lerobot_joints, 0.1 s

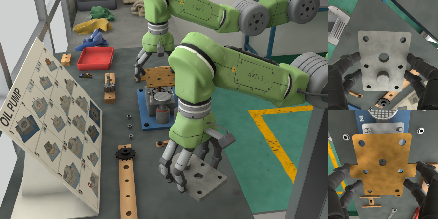R joints -12 -17 89 43 108 155 123, 489 -138 111, 0 -11 -99, 100 1 0, 114, tips 18 -66 146, 18 64 146, -18 47 147, -18 -48 147. L joints 16 -21 88 49 68 -157 -93, 467 308 108, 0 0 -100, 82 57 0, 78, tips 19 47 147, 18 -46 147, -18 -46 147, -18 47 147. Torso joints 821. Base. Camera 584 834 606, -10 -84 -54, -99 12 -2
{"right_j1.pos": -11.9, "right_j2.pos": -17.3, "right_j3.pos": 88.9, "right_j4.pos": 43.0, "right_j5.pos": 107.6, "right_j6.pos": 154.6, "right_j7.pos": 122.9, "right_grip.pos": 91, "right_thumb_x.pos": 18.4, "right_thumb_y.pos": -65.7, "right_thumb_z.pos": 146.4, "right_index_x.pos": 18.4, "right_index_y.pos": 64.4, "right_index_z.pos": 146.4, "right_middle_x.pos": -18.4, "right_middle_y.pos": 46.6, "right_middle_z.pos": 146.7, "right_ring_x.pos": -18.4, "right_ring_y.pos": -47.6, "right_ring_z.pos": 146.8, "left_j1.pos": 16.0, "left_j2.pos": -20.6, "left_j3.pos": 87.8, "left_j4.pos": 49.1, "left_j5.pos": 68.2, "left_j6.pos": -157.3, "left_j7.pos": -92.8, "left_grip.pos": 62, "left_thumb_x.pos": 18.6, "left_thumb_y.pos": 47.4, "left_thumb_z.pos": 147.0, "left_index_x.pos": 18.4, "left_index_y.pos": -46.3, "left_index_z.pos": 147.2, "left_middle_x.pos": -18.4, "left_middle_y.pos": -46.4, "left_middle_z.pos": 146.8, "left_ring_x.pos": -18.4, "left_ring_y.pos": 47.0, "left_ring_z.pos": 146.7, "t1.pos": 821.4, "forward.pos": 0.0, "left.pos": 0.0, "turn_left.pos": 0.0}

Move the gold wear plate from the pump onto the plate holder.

{"right_j1.pos": -7.6, "right_j2.pos": -21.3, "right_j3.pos": 92.0, "right_j4.pos": 44.2, "right_j5.pos": 107.6, "right_j6.pos": 154.7, "right_j7.pos": 118.6, "right_grip.pos": 79, "right_thumb_x.pos": 18.4, "right_thumb_y.pos": -44.7, "right_thumb_z.pos": 148.9, "right_index_x.pos": 18.4, "right_index_y.pos": 32.2, "right_index_z.pos": 148.3, "right_middle_x.pos": -18.4, "right_middle_y.pos": 21.3, "right_middle_z.pos": 144.4, "right_ring_x.pos": -18.4, "right_ring_y.pos": -23.8, "right_ring_z.pos": 144.5, "left_j1.pos": 15.9, "left_j2.pos": -20.8, "left_j3.pos": 88.1, "left_j4.pos": 49.0, "left_j5.pos": 68.3, "left_j6.pos": -157.4, "left_j7.pos": -92.7, "left_grip.pos": 50, "left_thumb_x.pos": 18.6, "left_thumb_y.pos": 23.5, "left_thumb_z.pos": 144.0, "left_index_x.pos": 18.4, "left_index_y.pos": -8.4, "left_index_z.pos": 140.2, "left_middle_x.pos": -18.4, "left_middle_y.pos": -4.6, "left_middle_z.pos": 137.8, "left_ring_x.pos": -18.4, "left_ring_y.pos": 3.0, "left_ring_z.pos": 136.7, "t1.pos": 821.6, "forward.pos": 0.1, "left.pos": 0.2, "turn_left.pos": 0.0}
